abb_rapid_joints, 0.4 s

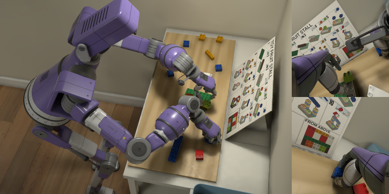R joints 95 32 -68 93 31 -91 79, 619 -153 33, 0 0 -100, 89 -45 0, 25, tips 14 27 124, 23 68 125, 5 68 125, -11 43 56. L joints 87 16 -48 100 25 -97 46, 592 25 100, 2 0 -100, -100 8 -2, 31, tips 15 -15 124, 15 -77 125, 6 -44 75, -10 -40 66. Torso joints 353. Base. Camera 507 -1076 1498, -10 61 -79, 99 10 -5
T_ROB_R: MoveAbsJ [94.9,32.5,-67.8,93.2,31.2,-91.4,78.7], vmax, fine, tool0;
T_ROB_R: g_MoveTo 25.5;
T_ROB_R: Set_thumb [14.4,27.4,124.1];
T_ROB_R: Set_index [22.5,67.7,125.3];
T_ROB_R: Set_middle [5.4,68.0,124.8];
T_ROB_R: Set_ring [-10.7,43.2,55.9];
T_ROB_L: MoveAbsJ [86.8,16.1,-47.7,99.7,25.4,-97.0,45.9], vmax, fine, tool0;
T_ROB_L: g_MoveTo 30.9;
T_ROB_L: Set_thumb [15.3,-14.6,124.4];
T_ROB_L: Set_index [15.4,-77.3,125.2];
T_ROB_L: Set_middle [6.0,-43.6,74.8];
T_ROB_L: Set_ring [-10.0,-40.2,66.3];
Set_torso [353.1];
Set_base [0.0,0.0,0.0];

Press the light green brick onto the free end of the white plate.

T_ROB_R: MoveAbsJ [94.9,32.5,-67.9,93.1,31.2,-91.4,78.7], vmax, fine, tool0;
T_ROB_R: g_MoveTo 10.5;
T_ROB_R: Set_thumb [17.3,59.4,111.2];
T_ROB_R: Set_index [21.7,50.1,120.0];
T_ROB_R: Set_middle [5.4,52.8,118.4];
T_ROB_R: Set_ring [-10.8,43.3,55.9];
T_ROB_L: MoveAbsJ [88.2,14.0,-42.8,91.8,32.5,-98.5,44.9], vmax, fine, tool0;
T_ROB_L: g_MoveTo 29.1;
T_ROB_L: Set_thumb [15.3,-16.0,124.4];
T_ROB_L: Set_index [15.4,-76.4,125.1];
T_ROB_L: Set_middle [6.0,-43.7,74.3];
T_ROB_L: Set_ring [-10.0,-40.2,65.3];
